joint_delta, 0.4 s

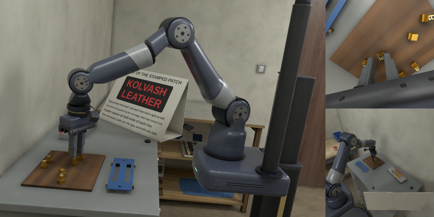R joints -21 50 65 0 64 -131, 590 199 1006, 1 0 -100, 48 88 1, 21. Torso joints 587. Base. Camera 377 1059 1379, -5 -97 -23, -99 2 11

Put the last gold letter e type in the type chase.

R498505498502498500500 B500500500
